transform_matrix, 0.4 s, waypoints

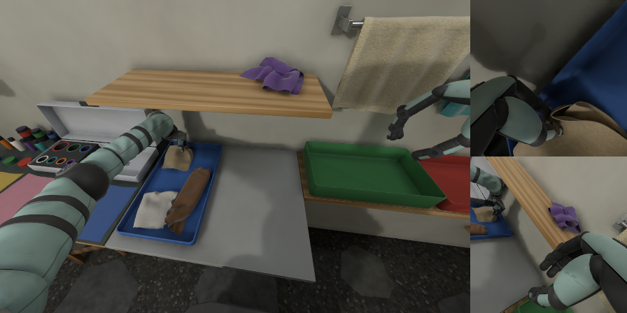R 385 -199 382, 7 23 -97, 87 47 17, 24, tips 13 21 104, 18 58 105, 3 58 105. L 692 340 26, -13 0 -99, -99 0 13, 0, tips 11 -31 104, 15 -43 105, 6 -38 54. Base. Head 9 36. Camera 171 13 546, 69 12 -71, 15 -99 -3
right matrix: -0.492 0.868 0.066 0.385 0.854 0.467 0.231 -0.199 0.169 0.170 -0.971 0.382; gripper: 0.024; thumb: 0.013 0.021 0.104; index: 0.018 0.058 0.105; middle: 0.003 0.058 0.105
left matrix: 0.000 -0.991 -0.133 0.692 -1.000 0.000 0.001 0.340 -0.001 0.133 -0.991 0.026; gripper: 0.000; thumb: 0.011 -0.031 0.104; index: 0.015 -0.043 0.105; middle: 0.006 -0.038 0.054
base: 0.000 0.000 0.000
head: 0.149 0.621

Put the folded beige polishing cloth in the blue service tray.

right matrix: -0.492 0.868 0.066 0.385 0.854 0.467 0.231 -0.199 0.170 0.171 -0.971 0.383; gripper: 0.025; index: 0.017 0.058 0.105
left matrix: 0.001 -0.993 -0.121 0.691 -1.000 0.000 -0.001 0.339 0.001 0.121 -0.993 0.028; gripper: 0.014; thumb: 0.013 -0.021 0.104; index: 0.013 -0.058 0.105; middle: 0.006 -0.037 0.061
head: 0.149 0.622
